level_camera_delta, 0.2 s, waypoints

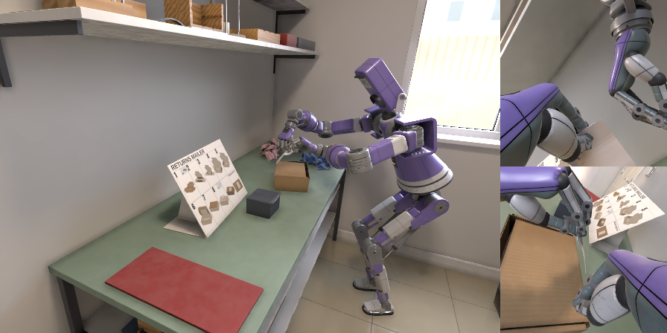R 215 469 1567, 0 100 0, -61 0 -79, 0, tips 16 48 122, 22 52 126, 7 48 124, -12 50 122. L 219 425 1458, -88 47 10, 45 88 -15, 0, tips 15 -44 122, 21 -53 126, 6 -53 125, -11 -44 120. Base. Camera 1410, 1 34 94, 100 -2 0

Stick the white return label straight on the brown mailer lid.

R500500500t504529482i496476488m498491495r500500500 L501505500500500500501t504471484i498526486m499512493r500499500 B500500500
